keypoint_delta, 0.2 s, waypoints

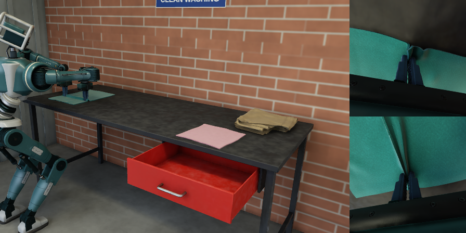R -653 561 2258, 0 100 0, 56 0 83, 7. L -847 561 2382, 0 100 0, 56 0 83, 4. Base. Camera 1377, 1 29 96, 100 -3 0

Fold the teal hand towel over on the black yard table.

R503496503503500503498500495 L502495503496500497501500504 B500500500
